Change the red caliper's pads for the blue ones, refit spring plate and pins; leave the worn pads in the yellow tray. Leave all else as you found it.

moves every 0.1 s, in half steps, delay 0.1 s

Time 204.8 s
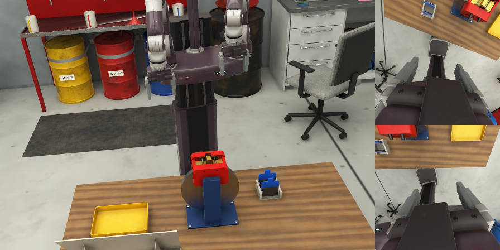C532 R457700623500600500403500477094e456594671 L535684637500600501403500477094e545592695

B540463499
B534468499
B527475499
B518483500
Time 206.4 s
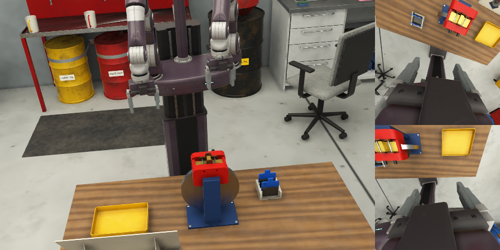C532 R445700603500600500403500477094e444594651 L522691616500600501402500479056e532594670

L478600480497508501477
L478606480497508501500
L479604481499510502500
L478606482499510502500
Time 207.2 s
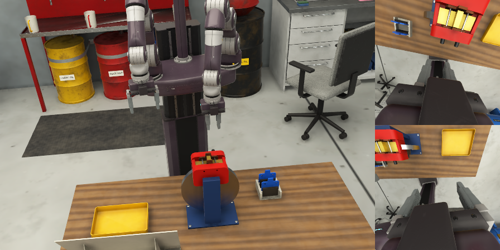C532 R444700602500600500403500477094e444594651 L513735606501600501400501492033e521617637

L493572485
L497538493
hold
L502500504
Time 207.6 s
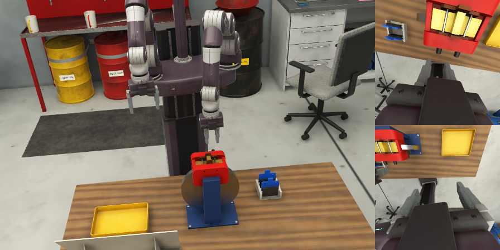C532 R444700602500600500403500477094e444594651 L512745604500600501400501493033e519625631

hold
hold
hold
hold
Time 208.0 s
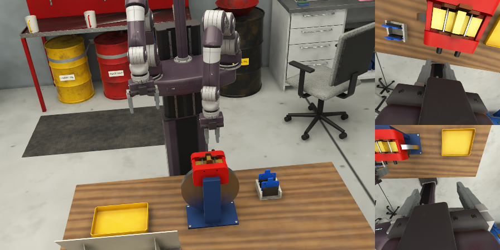C532 R444700602500600500403500477094e444594651 L512745604500600500400500493033e519625631

hold
L502496504
hold
hold
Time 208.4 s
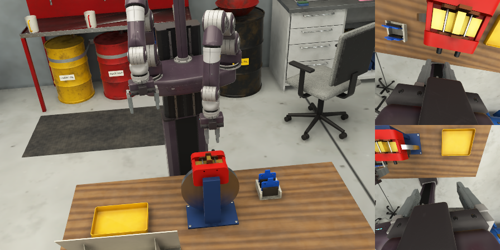C532 R444700602500600500403500477094e444594651 L512745604500600500400500493033e519625632

hold
L501518498
L502538494
L502540489499500502500
L501532488
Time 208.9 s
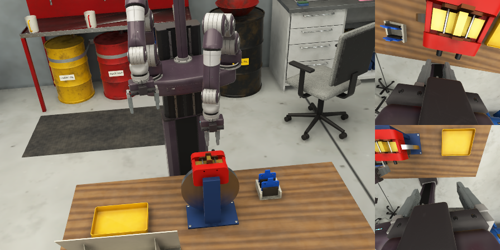C532 R444700602500600500403500477094e444594651 L512751603500600501400500493033e519630628

L501524488
L502514489
L502504494
L503500499
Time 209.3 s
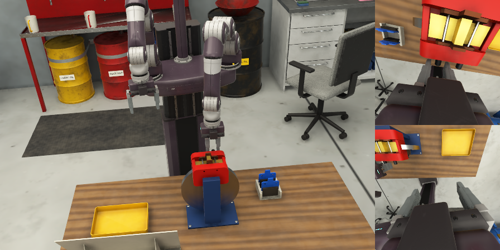C532 R444700602500600500403500477094e444594651 L512755600500600500400500493033e519634626

hold
hold
hold
L501498503500500500467
hold
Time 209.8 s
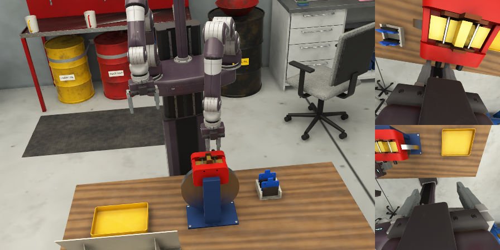C532 R444700602500600500403500477094e444594651 L513755600500600500400500493033e519634626

hold
hold
L500498510
L500498529
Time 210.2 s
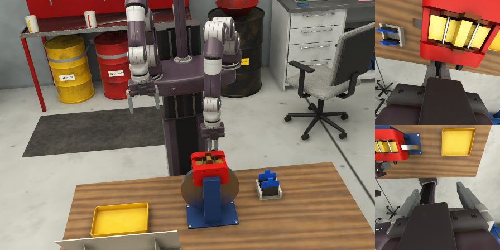C532 R444700602500600500403500477094e444594651 L512755600500600500400500493014e519634626

L499500548
L499500562
L498500567
L500500568
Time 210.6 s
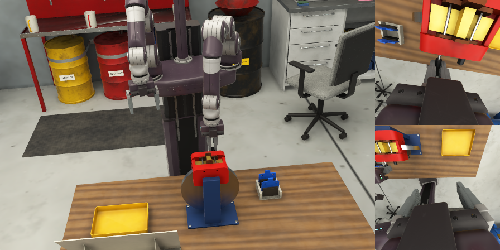C532 R444700602500600501403500477094e444594652 L512755606499600498400499493014e517631629

L499500565
L499500562
L500500549
L501500530
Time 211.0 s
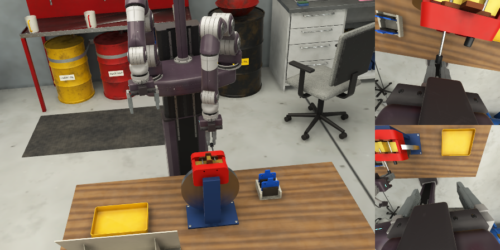C532 R444700602500600500403500477094e444594651 L511755617500600499400500493014e515630631

hold
hold
hold
hold
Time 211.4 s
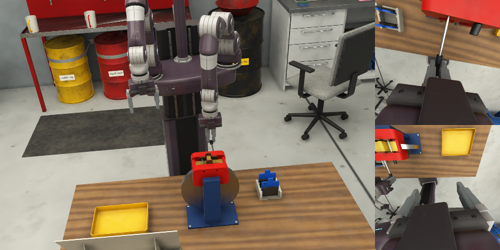C532 R444700602500600500403500477094e444594651 L511755619500600500400500493013e515630631

hold
hold
hold
hold
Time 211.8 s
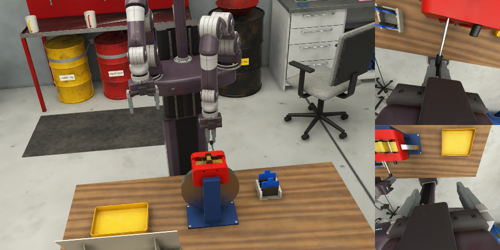C532 R444700602500600500403500477094e444594651 L511756619500600500400500493013e515630631

L500498510
L500498517
L500498514
hold
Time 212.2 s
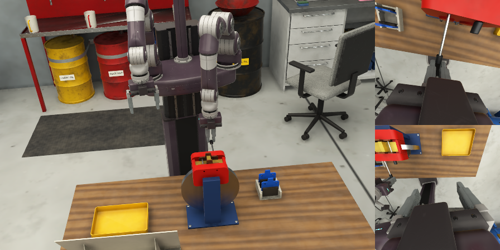C532 R444700602500600500403500477094e444594651 L511756621500600500400500493013e514630632

hold
hold
hold
L501498503500500500519
hold
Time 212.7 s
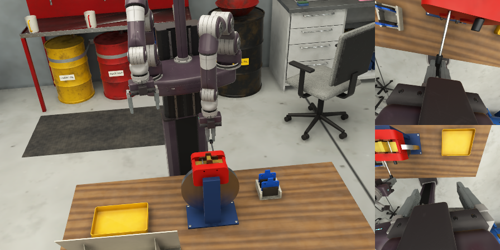C532 R444700602500600500403500477094e444594651 L511755621500600500400500493013e514630632

hold
hold
L502488501
L500466500
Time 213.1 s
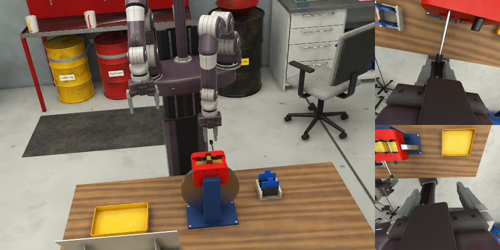C532 R444700602500600500403500477094e444594651 L511755621500600500400500493032e515629632

L496458492
L486470478
L472486459
L457494436
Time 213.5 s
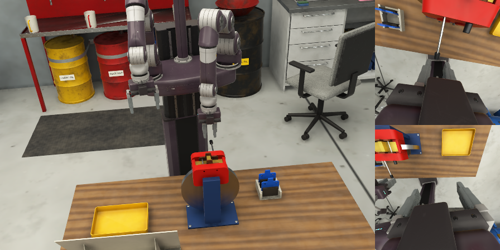C532 R444700602500600500403500477094e444594651 L509749618500600500400500493032e514624634

L452502428
L461508437
L476518454
L490528472
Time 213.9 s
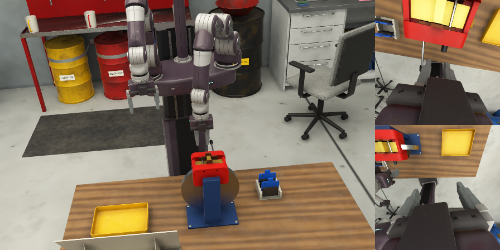C532 R444700602500600500403500477094e444594651 L500750603500600501400500493032e511631630

L500528483
L503520485
L501512488
L502504497
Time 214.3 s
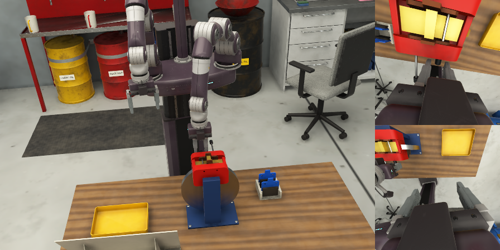C532 R444700602500600500403500477094e444594651 L499755599500600501400500493032e510636627

hold
hold
hold
hold
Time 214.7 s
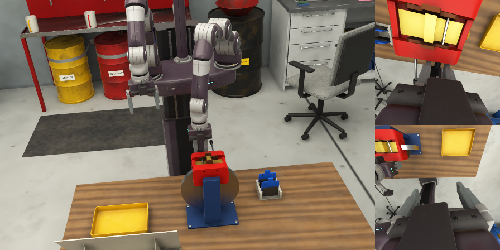C532 R444700602500600500403500477094e444594651 L499755598500600500400500493032e510636627

L502500501498500499468
hold
hold
L501498503
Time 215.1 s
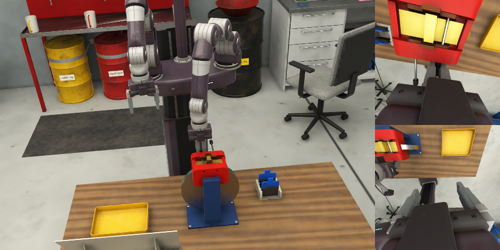C532 R444700602500600500403500477094e444594651 L499756598501600500400501493014e510636627

L501498506
L500498522
L499498540
L500498556
L500498563
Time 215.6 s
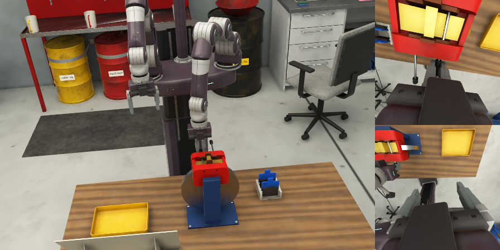C532 R444700601500600501403500477094e444594651 L499755602500600498400500493014e509634630

L499498565
L499500565504502501500
L500500563
L500500556
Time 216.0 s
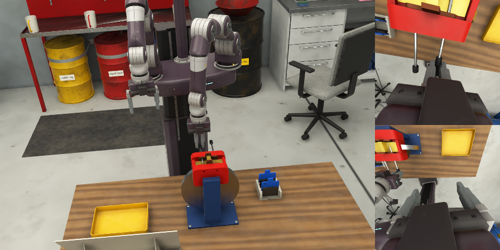C532 R444700602500600500403500477094e444594651 L498755613499600498400499494014e507631633

L502500543
hold
hold
hold
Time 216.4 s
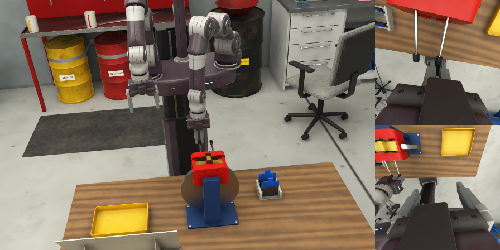C532 R444700603500600500403500477094e444594651 L498755618500600500400500494013e506631634

hold
hold
hold
hold
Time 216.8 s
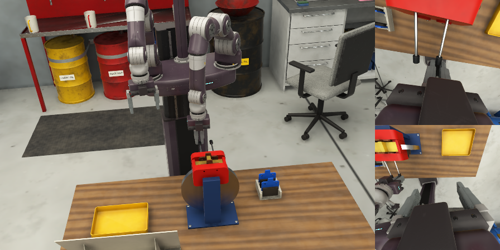C532 R444700602500600500403500477094e444594651 L498756618500600500400500494013e506631634

L500498510
L500498517
L500498514
hold
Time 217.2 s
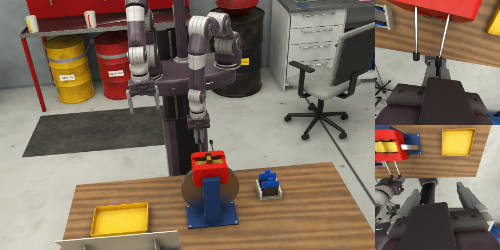C532 R444700602500600500403500477094e444594651 L498756620500600500400500494013e505631635

hold
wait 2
L501498503500500500519
hold
hold
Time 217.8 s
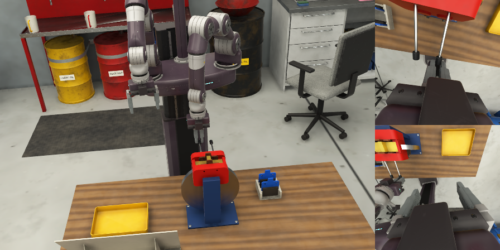C532 R444700602500600500403500477094e444594651 L498755620500600500400500494033e505631635

hold
L503486502
L503462499
L504450491
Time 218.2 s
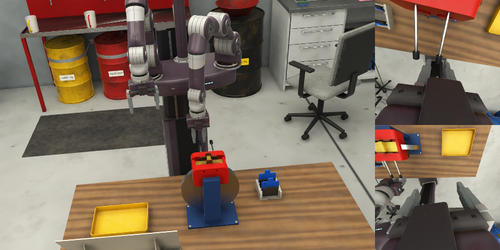C532 R444700602500600500403500477094e444594651 L498753620500600500400500494032e506628636

L508456481
L513468463
L519478440
L524484422
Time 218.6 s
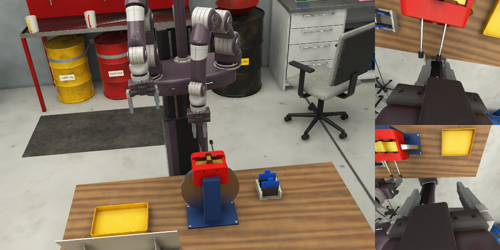C532 R444700602500600500403500477094e444594651 L500745614500600500400500494032e511623636

L528484410
L527484404
L522488404
L517494415
